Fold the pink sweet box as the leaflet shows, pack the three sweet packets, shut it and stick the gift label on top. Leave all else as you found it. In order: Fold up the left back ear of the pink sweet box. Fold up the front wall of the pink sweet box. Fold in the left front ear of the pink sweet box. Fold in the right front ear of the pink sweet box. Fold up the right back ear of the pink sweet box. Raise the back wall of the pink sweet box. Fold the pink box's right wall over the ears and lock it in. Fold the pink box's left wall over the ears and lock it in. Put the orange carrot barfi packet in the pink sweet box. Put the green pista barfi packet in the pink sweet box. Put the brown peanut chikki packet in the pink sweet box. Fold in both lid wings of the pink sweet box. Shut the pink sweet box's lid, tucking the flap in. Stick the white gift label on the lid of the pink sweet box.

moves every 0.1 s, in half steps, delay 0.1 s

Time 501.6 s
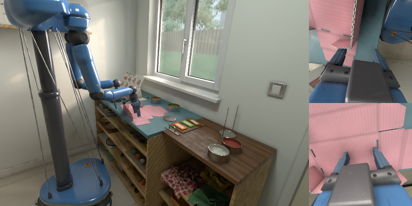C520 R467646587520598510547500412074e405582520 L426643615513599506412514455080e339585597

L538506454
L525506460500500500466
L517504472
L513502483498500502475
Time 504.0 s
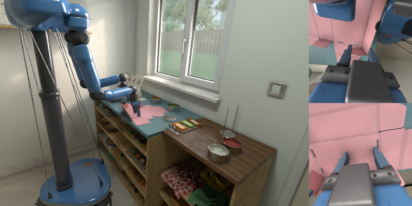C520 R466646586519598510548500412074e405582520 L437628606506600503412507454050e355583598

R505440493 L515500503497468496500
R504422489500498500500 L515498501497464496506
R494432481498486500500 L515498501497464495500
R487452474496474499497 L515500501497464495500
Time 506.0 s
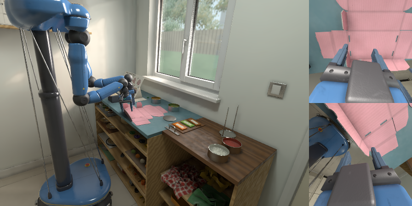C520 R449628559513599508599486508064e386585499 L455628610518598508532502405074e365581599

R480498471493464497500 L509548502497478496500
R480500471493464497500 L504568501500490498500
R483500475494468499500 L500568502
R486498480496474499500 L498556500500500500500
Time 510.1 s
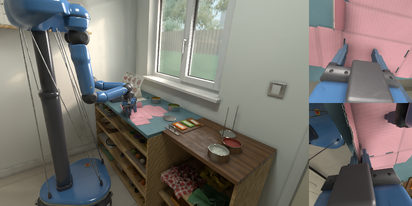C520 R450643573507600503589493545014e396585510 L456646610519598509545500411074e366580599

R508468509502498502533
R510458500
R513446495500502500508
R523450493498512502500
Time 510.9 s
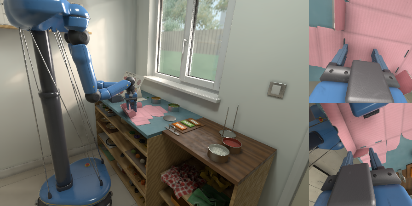C520 R457628572505600503596494527050e400584513 L456646610519598509545500411074e367580599

R532502498501536504500
R532502498501536504500
R532504498501536504500
R535502499501536504500
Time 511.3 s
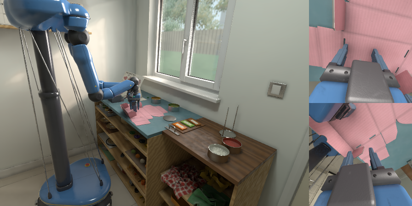C520 R463628572503600503600497499050e404583516 L456646610519598509545500411074e367580599

R535502499501536504500
R533502500501536504500
R533502500501536504500
R532502498500536502500
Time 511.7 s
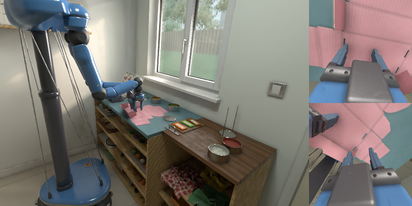C520 R470628571501600503596500471050e409582519 L456646610519598509545500411074e367580599

R533502500500536502500
R533504500501536504500
R535502499501534504500
R532502498501536504500
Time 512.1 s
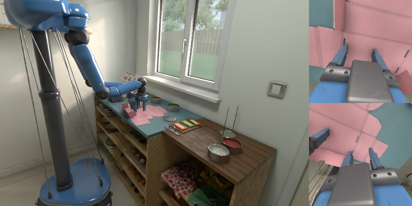C520 R477628571500600503584502446050e414580521 L456646610519598509545500411074e367580599

R533502500501536504500
R533504500501536504500
R535502499500536502500
R535506499500536502500
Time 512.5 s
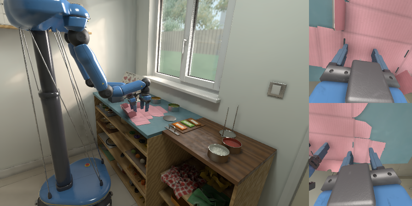C520 R483628570498600504566505425050e419578523 L456646610519598509545500411074e367580599

R537514501501534504500
R538536507501526504500
R539556512500516502500
R533558514500508500500
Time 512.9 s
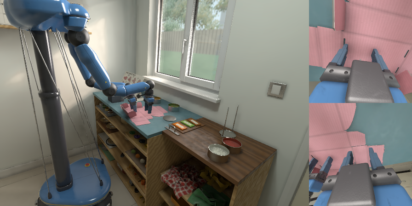C520 R491634571497600505547506412050e425575525 L456646610519598509545500411074e367580599

R525546511
R513526505
hold
hold
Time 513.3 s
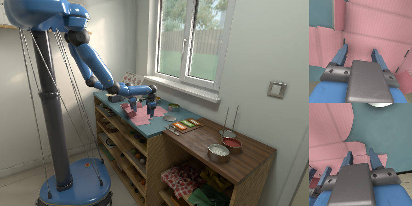C520 R495641572497600505545506411050e430572528 L456646610519598509545500411074e367580599

hold
hold
R503504504
R503506504
hold
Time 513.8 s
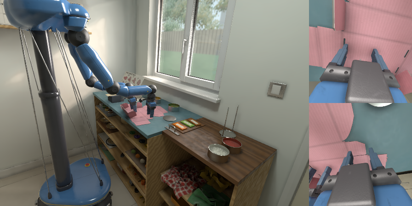C520 R495642572497600505545506411050e430572528 L456646610519598509545500411074e367580599

hold
R504502501
hold
R502510502
R500524502
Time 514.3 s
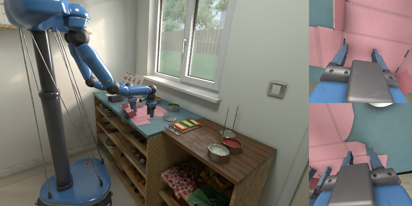C520 R495642573497600505545506411050e430572528 L456646610519598509545500411074e367580599

R500530502
R502528502
R501518504
R498508511
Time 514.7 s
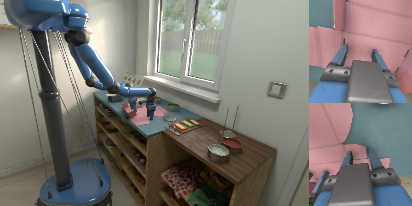C520 R495647573497600505545506411050e431572528 L456646610519598509545500411074e367580599

R495506515
R494506520
R495502517
R497492515
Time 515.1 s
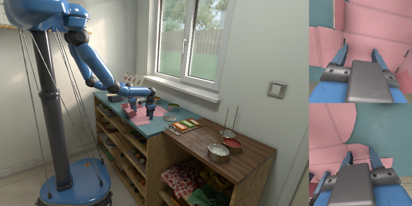C520 R494647575498600504545505411052e430571529 L456646610519598510545500411074e367580599

R497482515
R495476515
R493472516
R491470518
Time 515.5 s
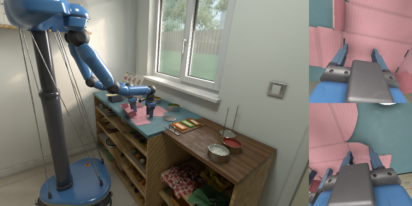C520 R493642576498600504545505411051e429572529 L457646610519598510545500411074e367580599

R498478509
R507492486
R515510474
R513528481
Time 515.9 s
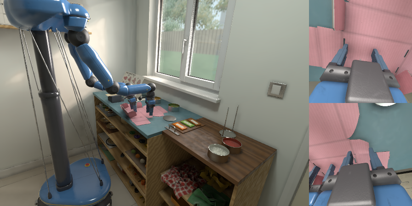C520 R494639575497600505545506411050e429572529 L457646610519598509545500411074e367580599

R507536493
R504536499
R502528508
R495514517
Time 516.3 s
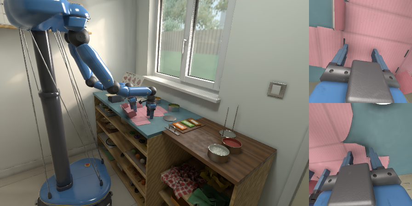C520 R494646573497600505545506411050e431572528 L457646610519598509545500411074e367580599

R492494522
R493472524
R488458533
R479456547
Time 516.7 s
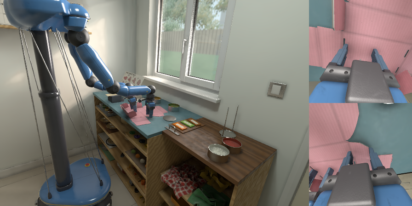C520 R493642576498600505545505411052e430572529 L457646610519598510545500411074e367580599

R475466556
R476486554502500502497
R481502547
R484512540
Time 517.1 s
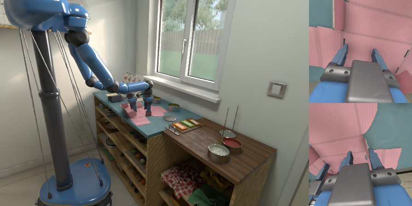C520 R487636588497600505545506411050e428571534 L457646610519598510545500411074e367580599

R487522535502500502500
R488532531505500503500
R491534524505500503497
R494534520
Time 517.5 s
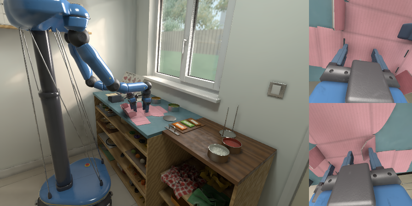C520 R484641594496600507545508411045e428570537 L457646610519598510545500411074e367580599

R498530513500500500497
R501524506
R503516504500500500497
R502512502
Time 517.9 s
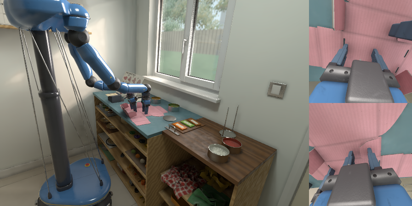C520 R483645596496600507545508411039e429568539 L457646610519598510545500411074e367580599

R501498504502500502497
R501472506
R507440494500500502497
R515420474
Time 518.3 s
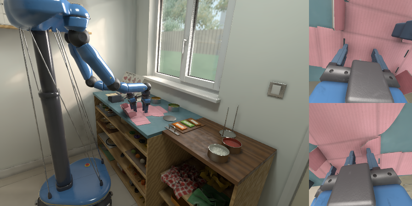C520 R483640597496600508545509411033e428569539 L457646610519598509545500411074e367580599

R527434462498500498497
R537466462493500497500
R542492467489500496497
R545498470489500496500
